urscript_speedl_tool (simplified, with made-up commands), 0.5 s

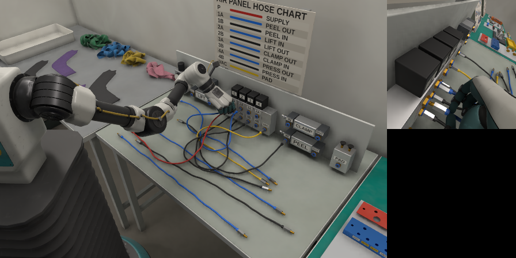R 86 774 1059, 16 97 17, 74 -1 -67, 0, tips 17 36 106, 19 52 108, 6 45 63, -10 43 56, -22 42 51. Base. Camera 854, -5 63 78, 100 7 0

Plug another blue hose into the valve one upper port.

speedl(in_tool([0.012, -0.002, 0.005, 0.00, 0.00, 0.00]), a=5)
rq_move(255)
set_thumb([0.006, 0.025, -0.020])
set_index([0.007, -0.020, -0.022])
set_middle([0.000, 0.000, 0.000])
set_ring([0.000, 0.000, 0.000])
set_little([0.000, 0.000, 0.000])
set_base([0.000, 0.000, 0.000])
